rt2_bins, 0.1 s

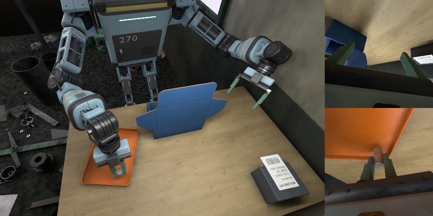R 707 -227 896, 42 0 -91, -2 100 0, 22. L 603 334 998, 24 -53 -81, 91 41 0, 110. Base. Camera 907 -151 1483, -58 22 -78, 33 95 3

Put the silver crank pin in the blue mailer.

0 115 127 135 128 128 129 229 128 128 128 128 128 128 0 128 128 128
